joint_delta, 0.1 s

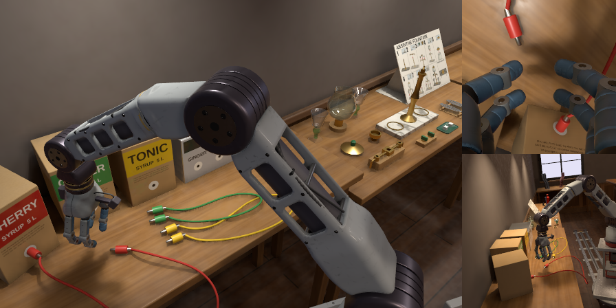R joints 40 38 83 1 55 -100, 788 -414 986, 6 -4 -100, 50 87 0, 32, tips 18 -24 146, 18 24 147, -18 24 146, -18 -24 146. Torso joints 405. Base. Camera 659 304 1682, -24 -77 -58, -95 30 0

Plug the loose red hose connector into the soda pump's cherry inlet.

R528473553504475380499t500500500i500500500m500500500r500500500 B500500500
